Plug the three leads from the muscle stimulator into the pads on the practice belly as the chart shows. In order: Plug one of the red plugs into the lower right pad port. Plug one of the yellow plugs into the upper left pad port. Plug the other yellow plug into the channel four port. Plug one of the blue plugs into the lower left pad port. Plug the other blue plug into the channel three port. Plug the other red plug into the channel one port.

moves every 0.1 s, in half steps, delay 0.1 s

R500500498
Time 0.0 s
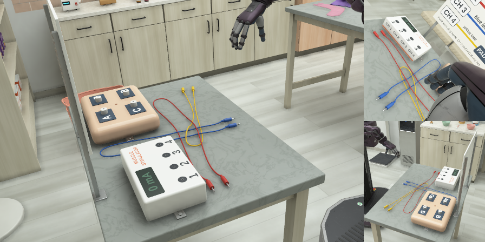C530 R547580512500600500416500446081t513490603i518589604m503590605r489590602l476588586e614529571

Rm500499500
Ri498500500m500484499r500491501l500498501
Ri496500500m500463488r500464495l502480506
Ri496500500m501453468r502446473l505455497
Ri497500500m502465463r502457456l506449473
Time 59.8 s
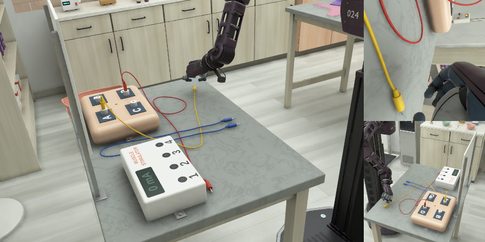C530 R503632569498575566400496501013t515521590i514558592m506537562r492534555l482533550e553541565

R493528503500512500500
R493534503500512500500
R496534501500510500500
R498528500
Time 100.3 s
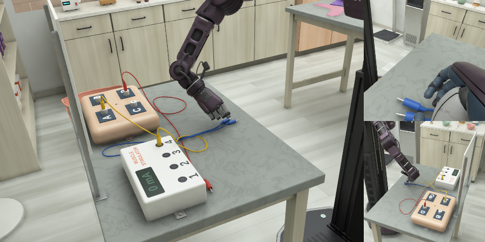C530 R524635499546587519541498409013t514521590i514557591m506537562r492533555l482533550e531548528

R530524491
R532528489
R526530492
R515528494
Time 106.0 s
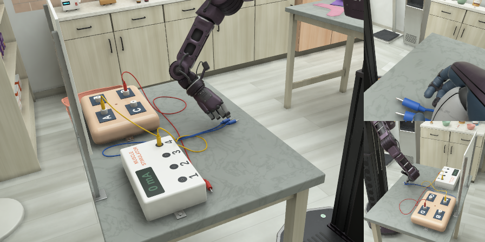C530 R524634499546587519541498409014t514521590i514558592m505537562r492533555l482533550e531548528

R513508496
R524516492500498500500
R532526489
R532530489
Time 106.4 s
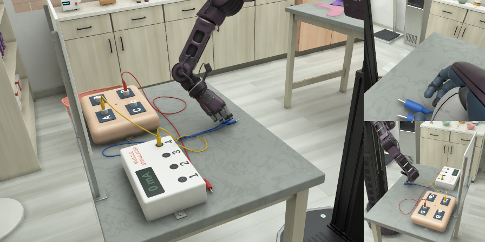C530 R527637498546587520542498409014t514521590i514558592m505537562r492533556l482533550e531550528

R524530492
R513526496
R506524499
R502520502t497498502
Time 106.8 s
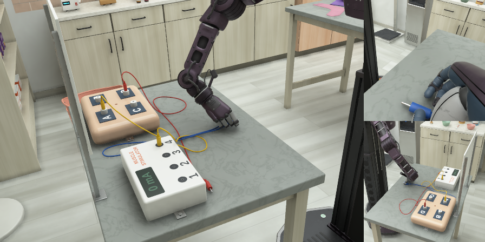C530 R529641496546587520542498409011t518524588i514558592m505537562r492533556l482533550e532553526

R504520503t495497503
hold
Rt493495505
R508516503t492495505
Rt491494506
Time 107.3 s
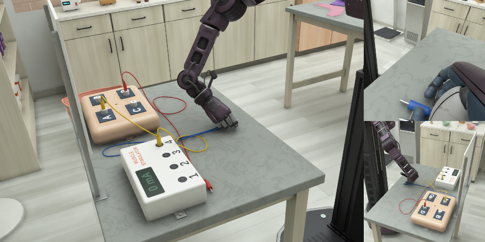C530 R529641496545587520542499409011t520524587i514558592m505537562r492533556l482533550e532553526

Rt490494506
Rt489494506
R507512505t488494505
R507508505t489497505i500496500
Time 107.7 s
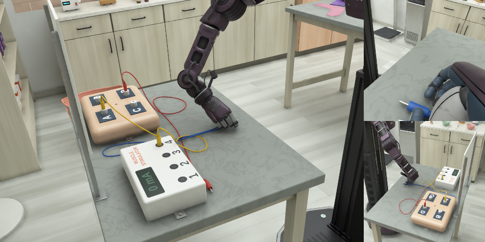C530 R529641496545587520542499409012t519523589i514558592m505537562r492533556l482533550e532552526

R505508505t495501503i501495500
Rt497502502i501494500
R504510503t498502501i501494500
Rt497501501i501494499
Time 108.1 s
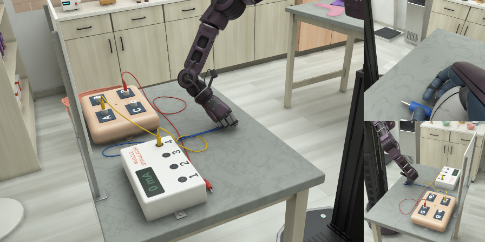C530 R529641497546587520542499409004t518527589i515552592m505537562r492533556l482533550e532552527

Ri500494500
Rt496495502i500495500
Ri500497500
Rt497501501i501496497r500500499
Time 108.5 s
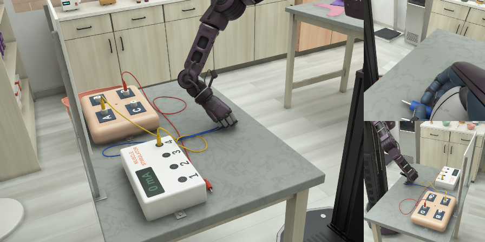C530 R530641497546587520542498409001t518528588i515546592m505537562r492533556l482533550e532552527

Rm500500498r500501498l501500498
Rr500500498
R504502501m500500498r500500498
R504498501i501495498l500500499
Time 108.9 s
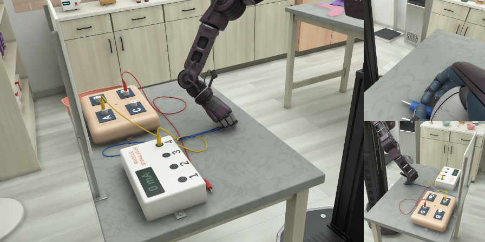C530 R530641497546587520542498409000t518529588i516547592m505537560r492534553l483533548e532552527

R502488502m500500499
R501476504
R499460508t499503500i500497499m500500499r500501499
R496450513t500504499i500497499l500500499
